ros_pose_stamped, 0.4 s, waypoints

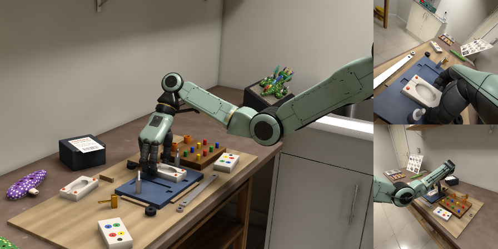R 628 302 851, -3 -2 -100, -32 95 -1, 52, tips 20 19 149, 30 91 150, 8 91 150, -13 51 67. Base. Camera -459 1140 1477, 71 -62 -33, -64 -76 5
pose: {position: {x: 0.6281, y: 0.3018, z: 0.8509}, orientation: {x: 0.164, y: -0.986, z: 0.010, w: 0.016}}
gripper: {position: 0.0520}
thumb: {thumb_x: 0.0195, thumb_y: 0.0195, thumb_z: 0.1486}
index: {index_x: 0.0302, index_y: 0.0906, index_z: 0.1501}
middle: {middle_x: 0.0078, middle_y: 0.0905, middle_z: 0.1496}
ring: {ring_x: -0.0134, ring_y: 0.0513, ring_z: 0.0675}
base: {forward: 0.0000, left: 0.0000, turn_left: 0.000}

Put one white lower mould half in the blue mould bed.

pose: {position: {x: 0.6283, y: 0.3014, z: 0.8507}, orientation: {x: 0.164, y: -0.986, z: 0.009, w: 0.017}}
gripper: {position: 0.0395}
thumb: {thumb_x: 0.0200, thumb_y: 0.0189, thumb_z: 0.1486}
index: {index_x: 0.0303, index_y: 0.0907, index_z: 0.1501}
middle: {middle_x: 0.0078, middle_y: 0.0906, middle_z: 0.1497}
ring: {ring_x: -0.0133, ring_y: 0.0505, ring_z: 0.0680}
